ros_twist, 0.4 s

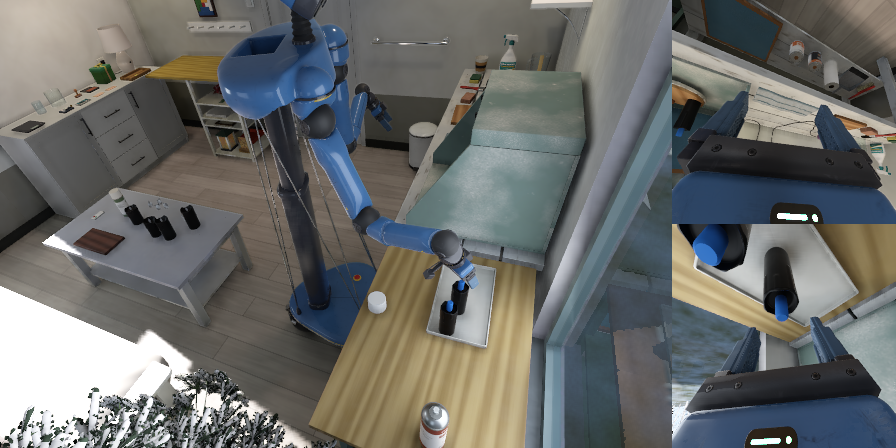R 529 -482 1039, 35 25 -90, -57 82 0, 71. L 288 541 1050, 57 0 -82, 0 100 0, 94. Base. Camera 318 -1286 1993, -16 73 -66, 99 11 -12

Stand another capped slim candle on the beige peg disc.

right_twist: {linear: {x: 0.001, y: 0.003, z: -0.050}, angular: {x: 0.00, y: -0.02, z: 0.00}}
right_gripper: {position: 0.068}
left_twist: {linear: {x: 0.000, y: 0.000, z: 0.000}, angular: {x: 0.00, y: 0.00, z: 0.00}}
left_gripper: {position: 0.094}
cmd_vel: {linear: {x: 0.000, y: 0.000}, angular: {z: 0.000}}
